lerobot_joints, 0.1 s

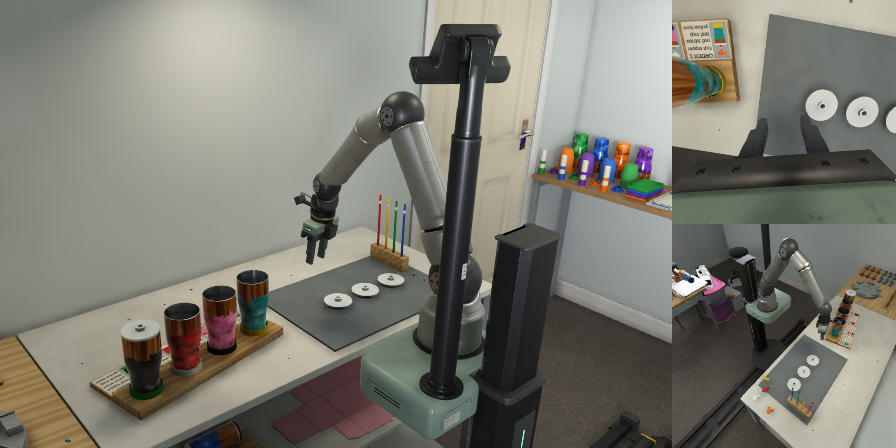R joints 3 26 0 112 5 34 -21, 540 -11 199, 15 4 -99, 25 -97 -1, 43. Torso joints 587. Base. Camera -766 1060 986, 70 -61 -38, -65 -76 2
{"j1.pos": 2.9, "j2.pos": 25.9, "j3.pos": 0.3, "j4.pos": 112.2, "j5.pos": 4.9, "j6.pos": 33.7, "j7.pos": -20.9, "grip.pos": 39, "t1.pos": 586.7, "forward.pos": 0.0, "left.pos": 0.0, "turn_left.pos": 0.0}

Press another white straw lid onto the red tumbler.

{"j1.pos": 7.6, "j2.pos": 29.3, "j3.pos": -0.2, "j4.pos": 110.8, "j5.pos": 5.6, "j6.pos": 32.2, "j7.pos": -24.3, "grip.pos": 39, "t1.pos": 586.7, "forward.pos": 0.0, "left.pos": 0.0, "turn_left.pos": 0.0}
